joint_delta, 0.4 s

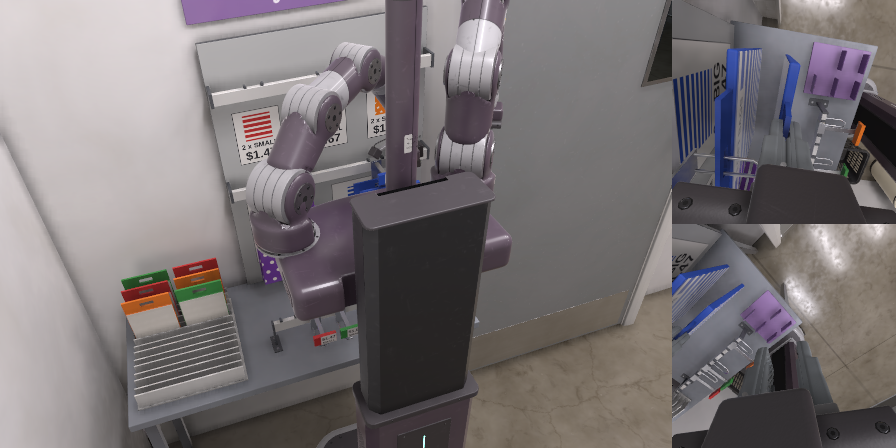R joints 37 4 21 126 0 30 -7, 279 -356 462, 0 0 -100, -49 -87 0, 26. L joints -51 48 20 71 5 38 -45, 366 -203 347, -1 -8 -100, -100 2 0, 5. Torso joints 891. Base. Camera -790 313 1184, 77 -20 -61, -30 -95 -6

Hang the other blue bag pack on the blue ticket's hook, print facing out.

R500500500501500500500500 L531555473436497536474495 B500500500
